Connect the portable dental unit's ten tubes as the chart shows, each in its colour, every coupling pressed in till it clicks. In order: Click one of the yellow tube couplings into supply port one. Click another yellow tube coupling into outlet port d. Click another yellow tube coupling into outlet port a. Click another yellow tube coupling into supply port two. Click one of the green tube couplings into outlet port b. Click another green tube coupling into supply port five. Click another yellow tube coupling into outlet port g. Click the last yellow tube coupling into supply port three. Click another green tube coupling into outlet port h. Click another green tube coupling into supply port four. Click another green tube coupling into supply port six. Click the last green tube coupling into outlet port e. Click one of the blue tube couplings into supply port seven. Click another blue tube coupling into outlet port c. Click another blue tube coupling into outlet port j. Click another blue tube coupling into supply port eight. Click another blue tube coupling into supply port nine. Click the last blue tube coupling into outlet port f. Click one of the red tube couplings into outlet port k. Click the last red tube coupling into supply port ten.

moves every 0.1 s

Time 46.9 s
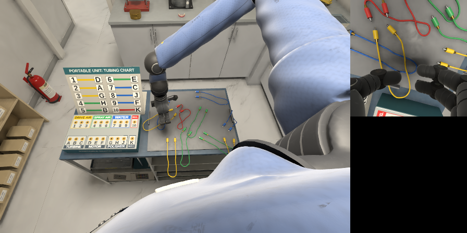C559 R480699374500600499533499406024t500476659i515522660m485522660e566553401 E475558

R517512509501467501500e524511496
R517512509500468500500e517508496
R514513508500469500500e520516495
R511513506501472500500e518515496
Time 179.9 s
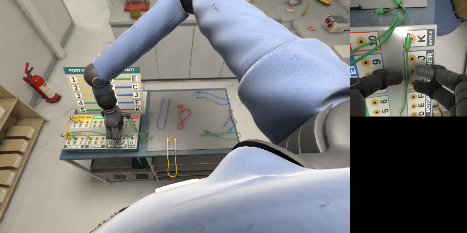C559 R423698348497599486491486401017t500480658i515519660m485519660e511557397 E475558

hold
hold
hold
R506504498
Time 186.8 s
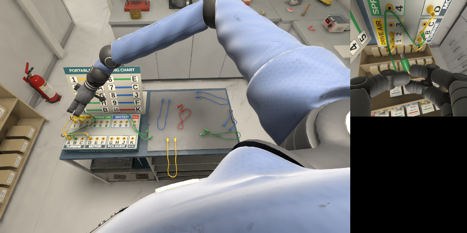C559 R374672366430567477509476403000t500491659i515510660m485504660e536573400 E475558

R526549507500500508500e532542493
R519547504500500507500e523540491
R510540502500500505500e512534491
R504530500500501504500e505524493
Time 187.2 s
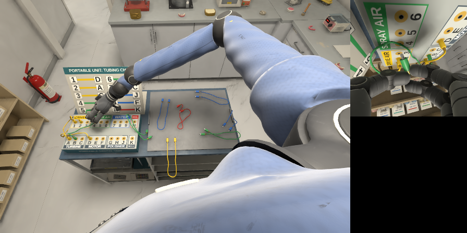C559 R382692369424560476512477403000t500491659i515510660m485504660e545589397 E475558

R500516498e501513496
Re501506498
R500499498
hold
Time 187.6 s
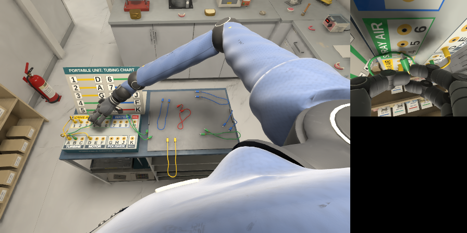C559 R383697369422559477512477403000t500491659i515510660m485504660e546592396 E475558

hold
hold
hold
R498498499
hold
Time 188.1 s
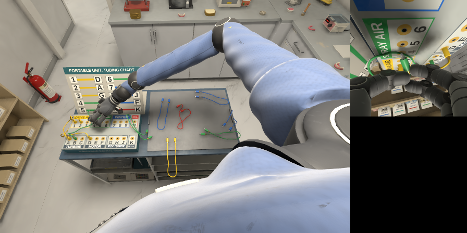C559 R383696369422559477511477403000t500491659i515510660m485504660e545592396 E475558

hold
hold
R499504498496503499500
R499509498492506497500
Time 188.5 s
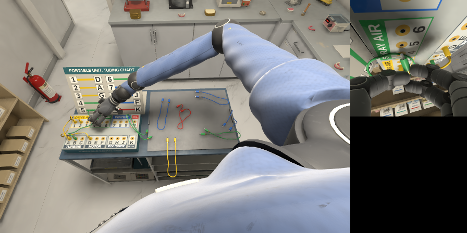C559 R382698369422559477508472404000t500491659i515510660m485504660e546593395 E475558

R499510498494504498500
R500508499
R500507499
R500505499
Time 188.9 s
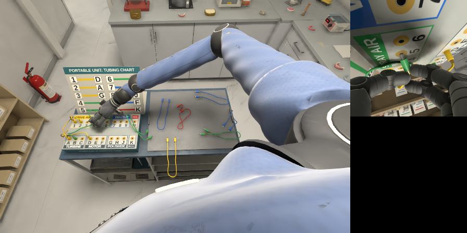C559 R382702369422558476506469405000t500491659i515511660m485504660e545597394 E475558

R501503499
R503502500t500511493i500492496m500490495
R505500501t500509494i500494497m500492496
R508499502t500507495i500495498m500493497
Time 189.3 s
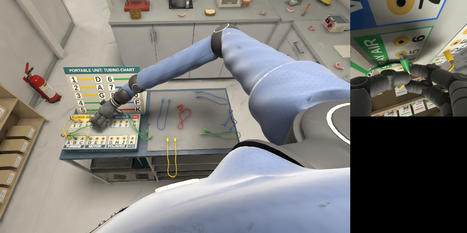C559 R383701369422558476506469405000t500491660i515511660m485504660e546597394 E475558

R511498502t500505496i500496498m500495497
R512498502t500504497i500497498m500496498
R512500503
R511501503
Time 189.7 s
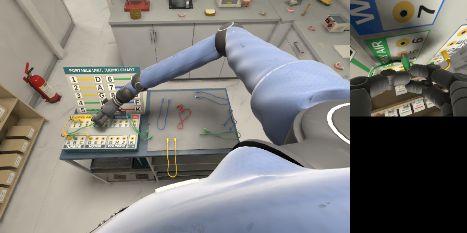C559 R386700370422558476506469405000t500491659i515512660m485505660e549596395 E475558

R508502502
hold
hold
hold
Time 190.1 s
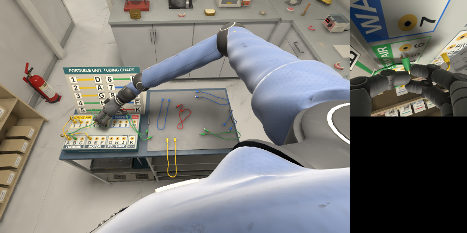C559 R388701370422558476506469405000t500491660i515512660m485504660e551596394 E475558

R500497499
R500494499
R499493498
R497493497e497494502
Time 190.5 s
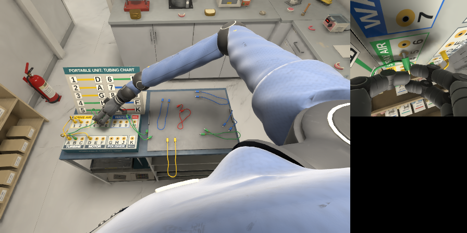C559 R388699370422559476506469405000t500491660i515512660m485504660e551595395 E475558

R491494496
R486495495
R486497495
R490497496
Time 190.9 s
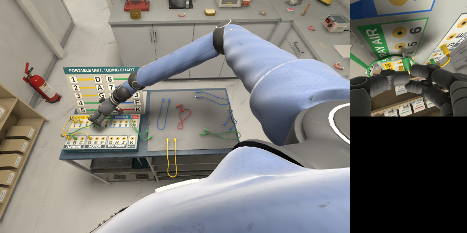C559 R383697369423559476506469405000t500491660i515512660m485504660e547594395 E475558

R494498497
hold
hold
hold
R503492498502499499500
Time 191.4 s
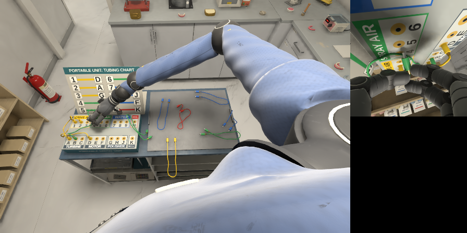C559 R382697369422559476506469405000t500491660i515512660m485504660e545594395 E475558

R507486498505496498500
R506487498511490496500
R504493497517485494500
R502495496520480492500e467457509
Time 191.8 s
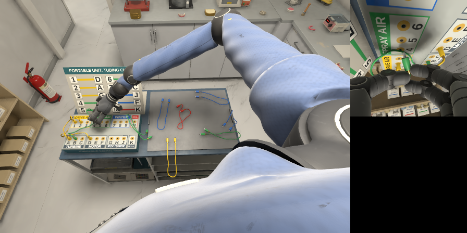C559 R384693368429566476518484403000t500491660i515512660m485504660e542584398 E475558

R503496496520478491500e461453507
R503497497520476491500e459453504
R505498497519475491500
R505499496517474490500
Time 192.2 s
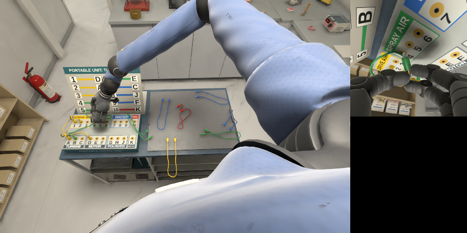C559 R387692367446581476550508414000t500491660i515512660m485504660e526564400 E475558

R504499496515473490500
R503500496514472490500e449464489
R503501496512472491500e447464486
R502502497511471491500e452477485
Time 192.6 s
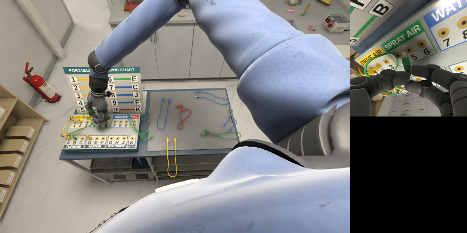C559 R390694366467591476582515445000t500491660i515512660m485504660e505548396 E475558

R502502497509471490500e458491486
R503502496507471490500e461500485
R502501496506470491500e458498481
R502504496504469491500e456502479
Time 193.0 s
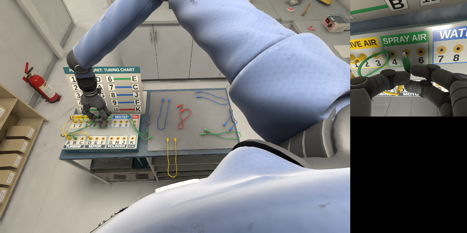C559 R392694365490597478599508488000t500491660i515512660m485503660e489543389 E475558

R501503496502470490500e456507479
R500502497501472491500e460511478
R501507496500474491500e463521478
R500508497499481493500e472522481
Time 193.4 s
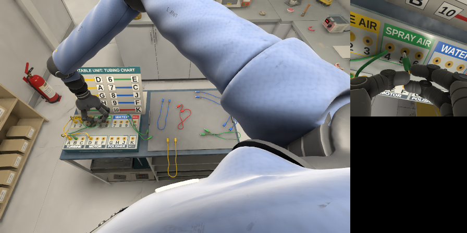C559 R393698365512597479595495531000t500491660i515512660m485503659e474549381 E475558

R500510497499488496500e481522488
R501507498500494498500e489515493
R501501498500498499500e494507496
hold
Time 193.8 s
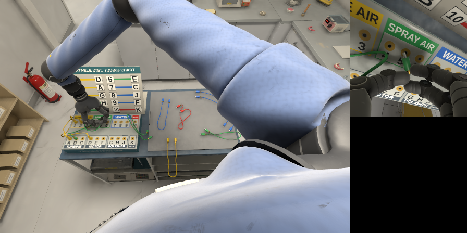C559 R394700364518596480591492542000t500491660i515512660m485503659e470554378 E475558

hold
R499499499
hold
R500503498
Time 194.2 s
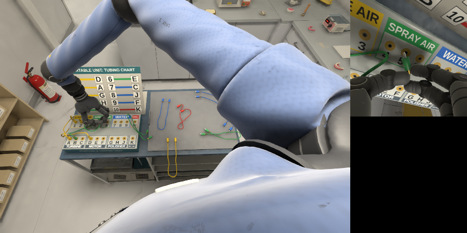C559 R394700364518596480591492542000t500491660i515512660m485503659e470554378 E475558

R501509498
R501511498
R500508498
R500505498
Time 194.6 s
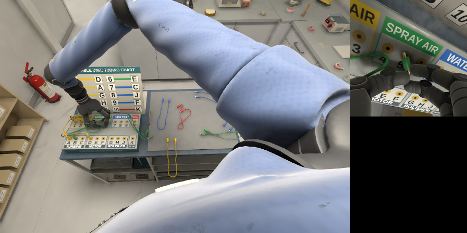C559 R394705364518596480591492542000t500491660i515512660m485503659e469557377 E475558

R500503499
R498501500
R494500502e495510496
R491499505i500497499m500498499e495514495
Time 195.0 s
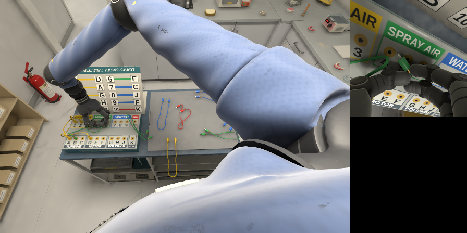C559 R392706365518596480591492542000t500492659i515510660m485502659e468559377 E475558

R489499506t500504498m500497499e492514493
R487499507t500505497i500496499e488510490
R487499507i500496498m500496499
R488499506m500496498
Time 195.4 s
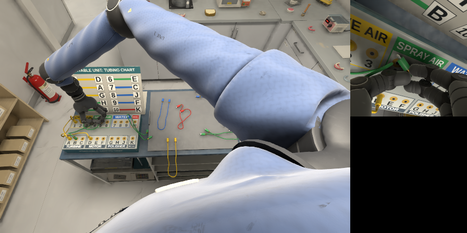C559 R387706369518596479591492542000t500492659i515510660m485502659e465563374 E475558

R490499505t500506496i500495497m500495498
R496498501
R505497495t500507495m500495497
R511495492i500494497
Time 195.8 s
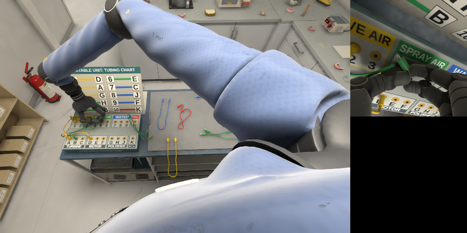C559 R387705369518596480591492542000t500492659i515510660m485502659e464563373 E475558

R511491493t500508495m500494497
R508490495t500507496
Rt500505497i500497498m500497499
Rt500503499i500498499m500498500
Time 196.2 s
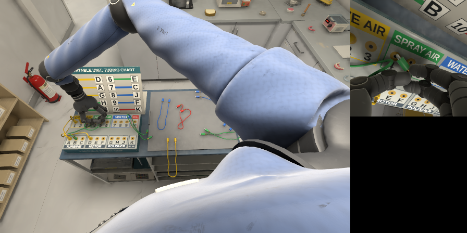C559 R389703367518596480591492542000t500493659i515509660m485502659e467560376 E475558

R499499498t500503498
Rm500498499
R500497498500501500500
R502490498501503501500
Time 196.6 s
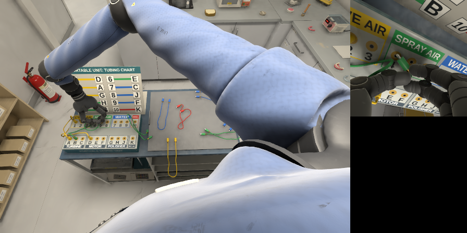C559 R390702367518596480591492540000t500492659i515510660m485502660e468560376 E475558

R503485498501507502500
R503487499501515505500
R502492499501523507500
R502494500500528508500
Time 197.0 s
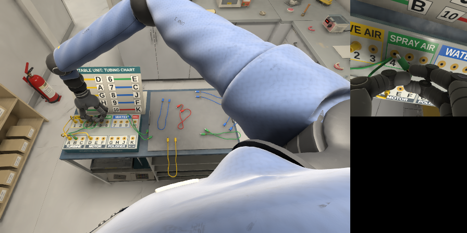C559 R390698367504598479599499515000t500492659i515510660m485502660e480560384 E475558

R501493500499530509500
R500493499497530509500
R499494499495530509500
R499495500494530509500
